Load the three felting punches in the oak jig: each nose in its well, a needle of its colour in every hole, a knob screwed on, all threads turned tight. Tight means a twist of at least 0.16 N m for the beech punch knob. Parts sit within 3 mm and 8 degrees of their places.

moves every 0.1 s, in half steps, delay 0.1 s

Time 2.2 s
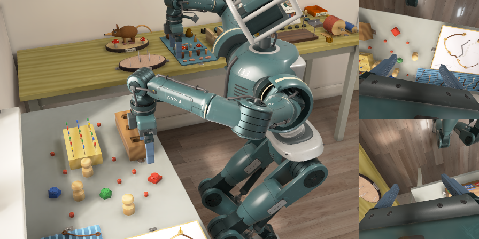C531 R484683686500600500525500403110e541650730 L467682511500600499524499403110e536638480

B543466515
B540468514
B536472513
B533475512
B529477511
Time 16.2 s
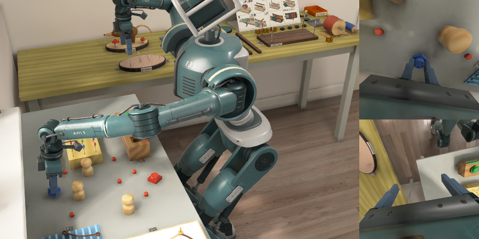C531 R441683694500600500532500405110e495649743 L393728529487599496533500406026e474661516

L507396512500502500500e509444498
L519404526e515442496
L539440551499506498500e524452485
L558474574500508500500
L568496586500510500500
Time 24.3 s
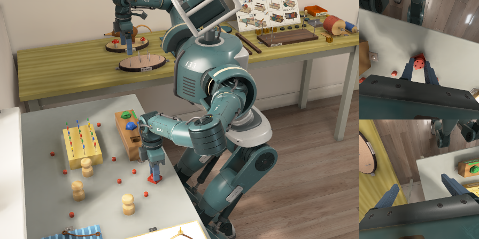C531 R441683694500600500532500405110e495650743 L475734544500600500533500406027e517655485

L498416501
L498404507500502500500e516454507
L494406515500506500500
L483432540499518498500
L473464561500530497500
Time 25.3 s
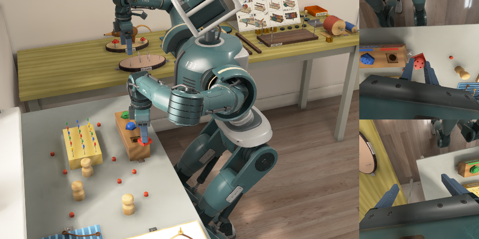C531 R441683694500600500532500405110e495650743 L466709566500600500498500400027e496639501

L466502575501534502500
L469514567501532502500
L475528554500526500500
L485534536500516500500
L493534516500508500500
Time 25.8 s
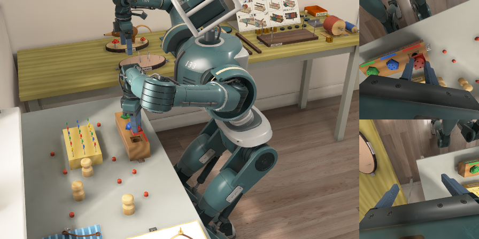C531 R441683694500600500532500405110e495650743 L458713583500600500470500404027e481641514

L498520504
L500508500
hold
hold
L500508497
L499516498
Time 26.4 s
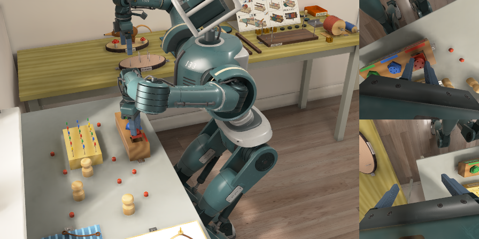C531 R441683694500600500532500405110e495650743 L458717584500600500469500405027e480642515

L500520500
L500518500
L500516500
L500514500500502500517e498498501
Le498498504
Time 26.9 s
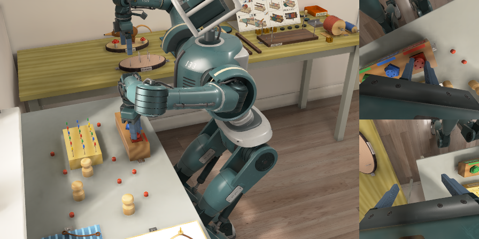C531 R441683694500600500532500405110e495650743 L458722584500600500468500405028e479644515

L500502500500500500500
hold
hold
hold
L500484500
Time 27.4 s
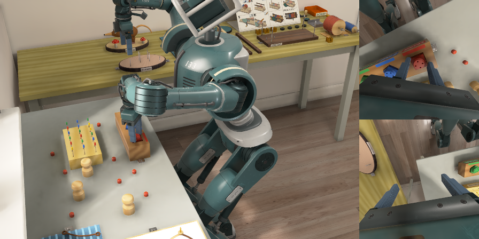C531 R441683694500600500532500405110e495650743 L458722584500600500468500405044e479644515

L500468497
L500454474500494500500
L501450448500486500500
L499464420500480500500
L498484403500476500500e571500432
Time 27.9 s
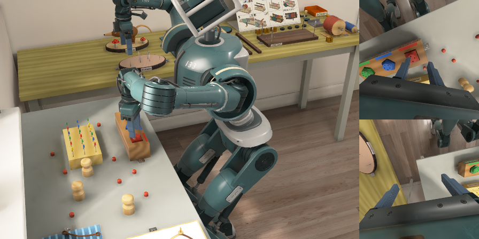C531 R441683694500600500532500405110e495650743 L457712574500600500477500403044e488641507

L499496395500474500500e576510432
L498498393500474500500e577512439
L499498395500474500500
L497496396500474500500
L499496395499474498500
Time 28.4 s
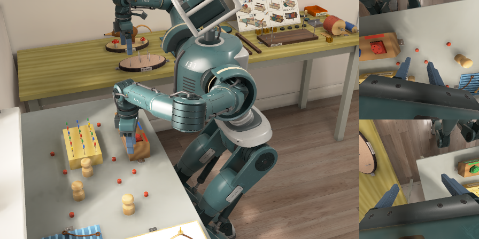C531 R441683694500600500532500405110e495650743 L457711546500600501500501400044e508645491

L498496393499474498500
L497496396498474501500e561518476
L499496395498474501500e559514480
L499496398500476500500e550514485
L498498403500476500500
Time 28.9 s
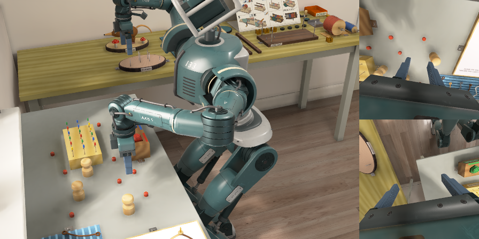C531 R441683694500600500532500405110e495650743 L457710518500600501524501403044e525650484

L497498427497482500500
L499498452497488500500
L499498477
L499500493500498500500
hold
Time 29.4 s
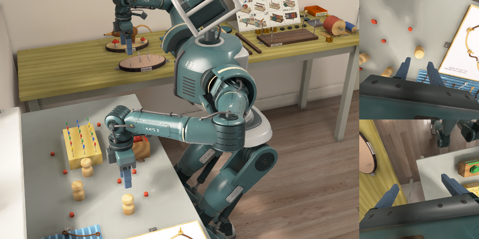C531 R441683694500600500532500405110e495650743 L457709507500600500533500406044e529652483

hold
hold
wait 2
R497502497497500500500
R492504494
R485508489493502498500e478518502
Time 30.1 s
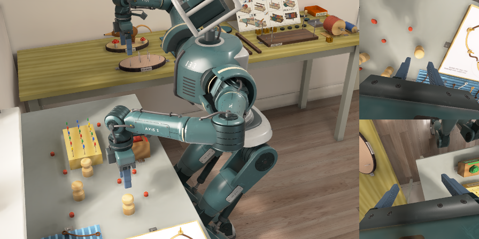C531 R440683694500600499532499405110e494650743 L456709507500600500533500406044e529652483

R479510484489502499500e473526502
R472512476486502499500e463530499
R467516470485504497500e456532497
R464518462483504496500e449538495
R459520456483502496500e441540491
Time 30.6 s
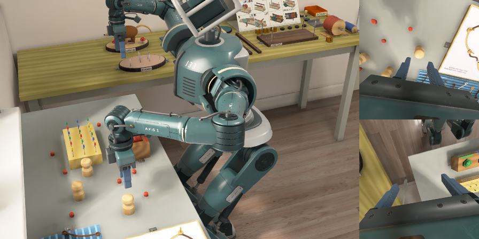C531 R433687687503599486529486405110e484658742 L456709507500600500533500406044e529652483

R456520446482502494500e433542485
R454522437481502492500
R453522427482502491500
R453522417485500491500e417540462
R456520409488498489500e418532454
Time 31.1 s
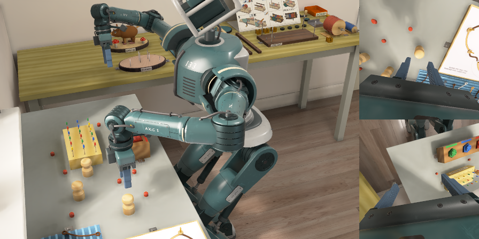C531 R421693669510595471526469409110e464670735 L456709507500600500533500406044e529652483

R459518399491498489500e412522440
R462518391494498489500e414520431
R468514386495498491500e418514422
R477512381498496491500e423504416
R483512379503496495500e427498408
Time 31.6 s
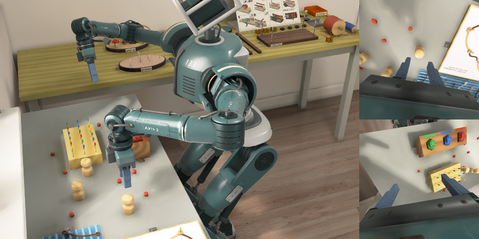C531 R412697640521592467525462411110e442674715 L456709507500600500533500406044e528651483

R491510378507496496500e434486404
R499508379509496498500e442480398
R506508384511496501500e453480399
R511508387514496504500e460472395
R513508393516498507500e470470398
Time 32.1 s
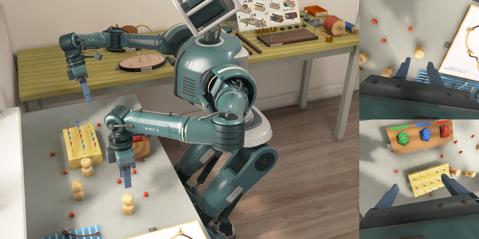C531 R413700605522595479529473408110e427669688 L456709507500600500533500406044e529652483

R515506402516498510500e481464402
R518506412515498511500e489464408
R520506421513498513500e496468413
R520504429511500514500e501466419 L500498500
R517506439511500514500e507468432
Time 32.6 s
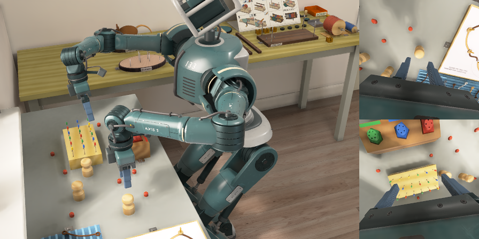C531 R418701585513599491532487406110e425660664 L456709507500600500533500406044e529652483

R514504447511500514500
R513504456509500514500
R512504467506500511500e509482461
R510502474505500509500
R506500479504500507500
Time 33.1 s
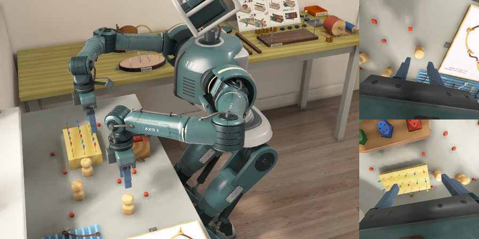C531 R422702574501600499533499406110e427654650 L456709507500600500533500406044e529652483

R503500487
R502500496501500502500
hold
hold
R500512500500500500460
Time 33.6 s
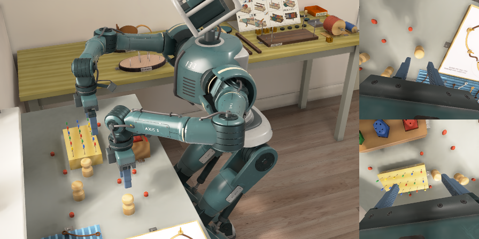C531 R422702573500600500533500406110e428654648 L456709507500600500533500406044e529652483

R500526500500500500460
R500540500500500500460
R497548500500500500460
R497544500500500500460
R500534500500500500460
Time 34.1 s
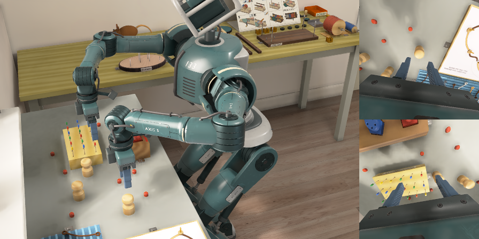C531 R422713573500600500533500406068e427659648 L456709507500600500533500406044e529652483

R500516500500500500460
R500504500500500500460
R500500500500500500463
hold
hold
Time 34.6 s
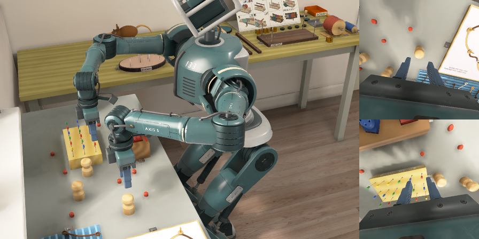C531 R422714573500600500533500406027e427660648 L456709507500600500533500406044e529652483

hold
R502512493
R504526489
R504532489
R502526493
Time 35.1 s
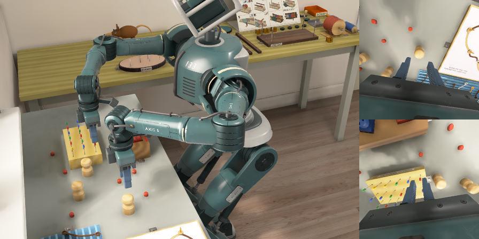C531 R423718571500600500533500406017e427662647 L456709507500600500533500406044e529652483

R500514497
hold
R500500500
R501500502500500500482
hold
R500500500
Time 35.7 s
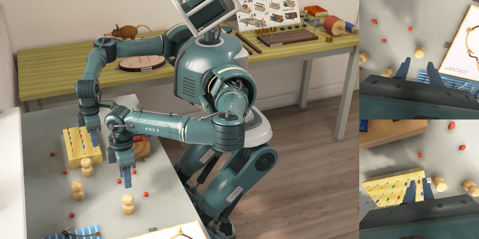C531 R423720571500600500533500406011e427663646 L456709507500600500533500406044e529652483

hold
hold
hold
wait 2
R500484500
R500464500
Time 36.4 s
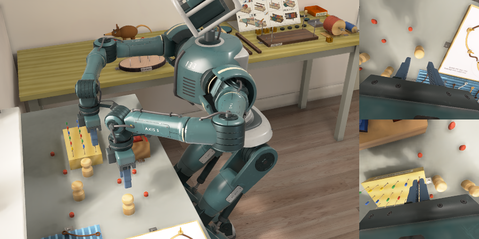C531 R423718571500600500533500406004e427662646 L456709507500600500533500406044e529652483

R500434500
R504414502
R526414507
R552430516
R576460526e500468526
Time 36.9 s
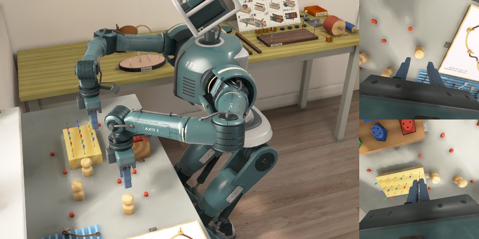C531 R430699573500600500533500406004e428653648 L456709507500600500533500406044e529652483

R594486532
R599502532
R595504531
R572504524
R545502514
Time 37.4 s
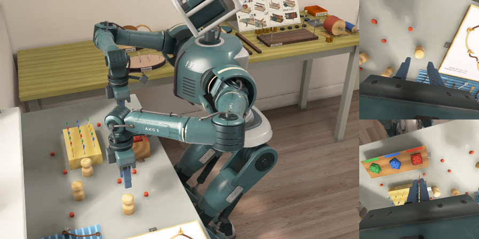C531 R451698580499600500533500406004e428649652 L457709507500600500533500406044e529652483

R522502508
hold
hold
hold
hold
R513500503
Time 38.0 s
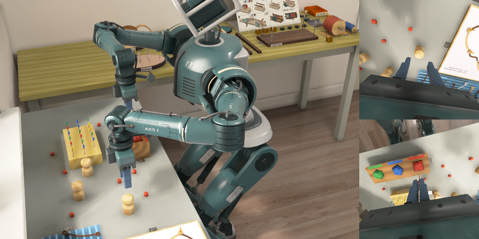C531 R454699581500600500533500406004e428649652 L456709507500600500533500406044e529652483

R524500507
R529502510
R527508511
R519512508
R507518502
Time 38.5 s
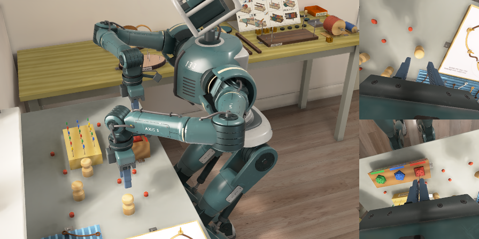C531 R460700583500600500533500406004e428649652 L456709507500600500533500406044e529652483

R500520500
R500522500
R499534498
R499550498
R499560498
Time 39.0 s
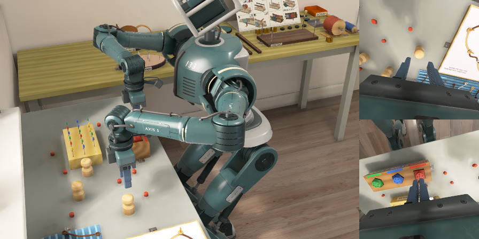C531 R460708583500600500533500406004e427654651 L456709507500600500533500406044e529652483

R499558498
R499546498
R500530500500500500510
R500514500
hold
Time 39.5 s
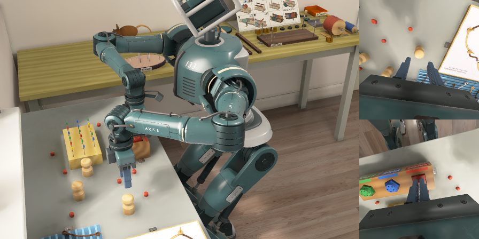C531 R460719583500600500533500406014e426659651 L456709507500600500533500406044e529652483

hold
hold
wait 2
R493486501500500500504
R480474501
R447478502
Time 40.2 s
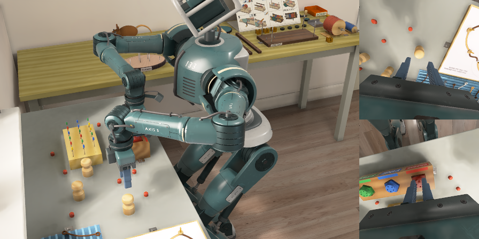C531 R459717583500600500533500406018e426658652 L456709507500600500533500406044e529652483

R416490502
R396498503e495498535
R392500504
R390498502
R392500504498502501500
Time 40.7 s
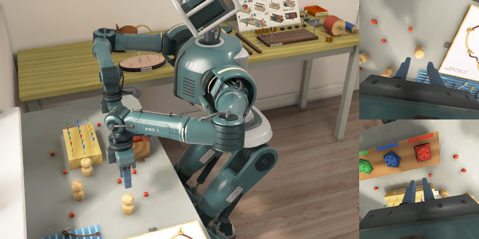C531 R435715583500600500533500406018e425658659 L457709507500600500533500406044e529652483

R392500504
R396500503
R416510502
R444520502
R474526500
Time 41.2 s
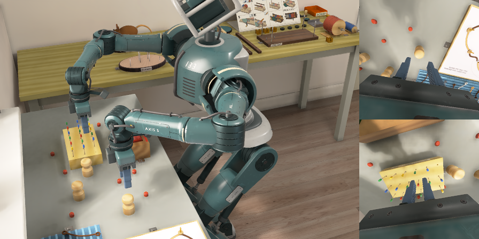C531 R409717584500600500532500405018e425661658 L456709507500600500533500406044e529652483

R492524499
hold
R502504499
hold
R500500500500500500482
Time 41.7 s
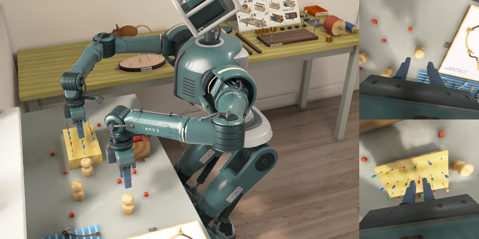C531 R408720584500600500532500405018e425662658 L456709507500600500533500406044e529652483

hold
hold
hold
hold
hold
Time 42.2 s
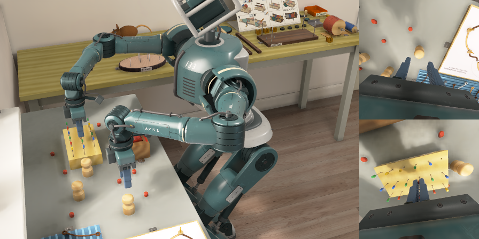C531 R408720584500600500532500405004e425662658 L456709507500600500533500406044e529652483

R500484500
R500464500
R500432500
R507410499
R529410497
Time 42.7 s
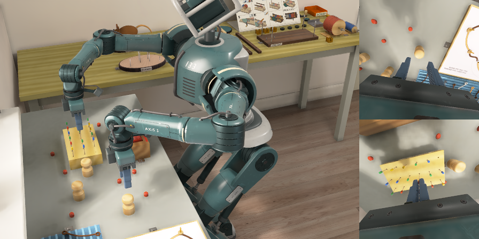C531 R409705584500600500532500405004e426656658 L456709507500600500533500406044e529652483

R556428495
R584460495
R603488493e503482503
R610502492e503486495
R612504491e504488486
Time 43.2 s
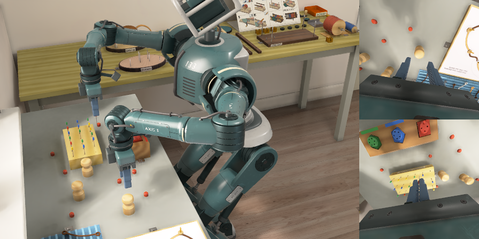C531 R433698582499600500532500405004e427649658 L456709507500600500533500406044e529652483

R610504492
R600502493
R577502493
R551502496
R524500498
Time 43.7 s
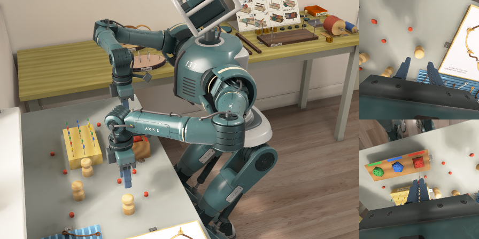C531 R454698581500600500532500405004e428648653 L456709507500600500533500406044e529652483

R507500499
R500500500
hold
R503500500
R513500497
R525502495
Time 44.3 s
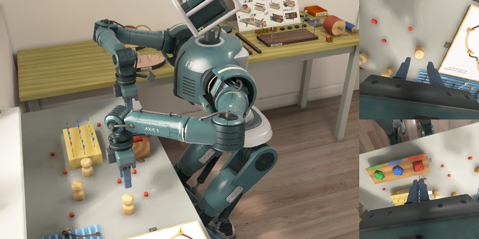C531 R455698581500600499532499405004e428647652 L456709507500600500533500406044e529652483

R525510495
R517518496
R507520499
R503520500
R500528500
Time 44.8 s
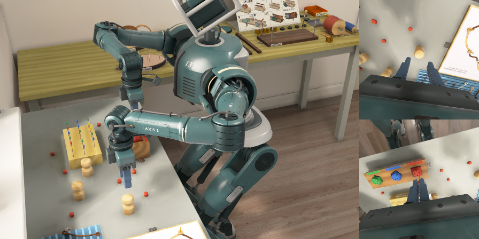C531 R459702580500600499532499405004e428649650 L456709507500600500533500406044e529652483

R499542498
R497558500
R497564500
R499552498
R500532500500500500510
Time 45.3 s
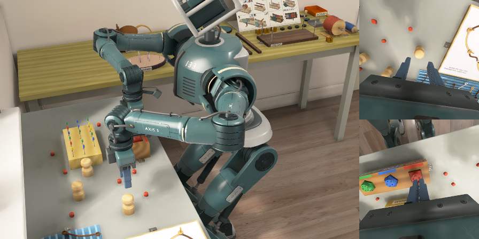C531 R459715580500600500532500405004e427656649 L456709507500600500533500406044e529652483

R500516500
hold
hold
hold
hold
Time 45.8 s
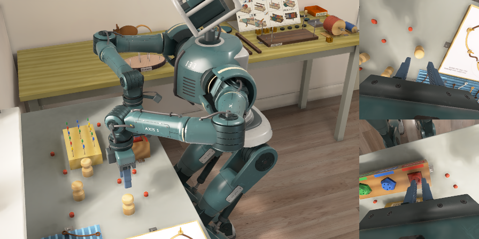C531 R459717580500600500532500405014e427657649 L456709507500600500533500406044e529652483

hold
hold
hold
R492490499500500500504
R477482498
R451484494
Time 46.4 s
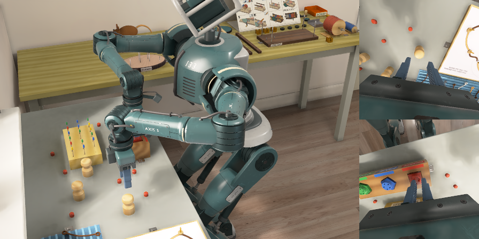C531 R458716580500600500532500405018e427656650 L456709507500600500533500406044e529652483

R423492491e497494518
R406498489
R402498488
R399500487
R399500487
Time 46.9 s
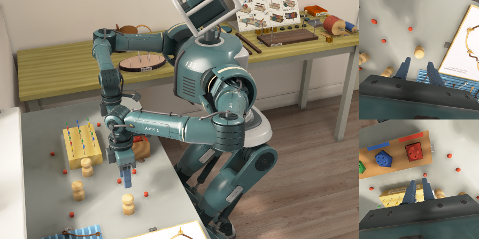C531 R436715577500600500532500405018e426657653 L456709507500600500533500406044e529652483

R399500487
R399498487
R400498486
R407500488
R430512490
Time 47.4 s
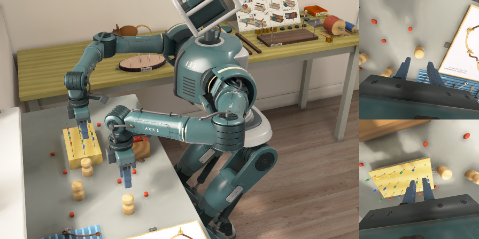C531 R409715574501600500532500405018e428659646 L456709507500600500533500406044e529652483

R457524494
R481526495
R493522498
R500512500
hold
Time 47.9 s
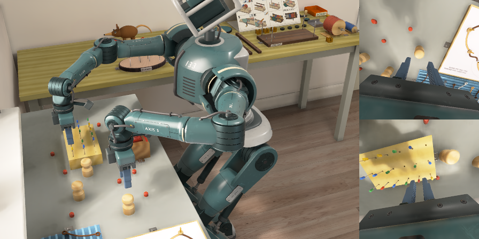C531 R401720573500600501532500405018e428662643 L456709507500600500533500406044e529652483

hold
R500500500500498500482
hold
hold
hold
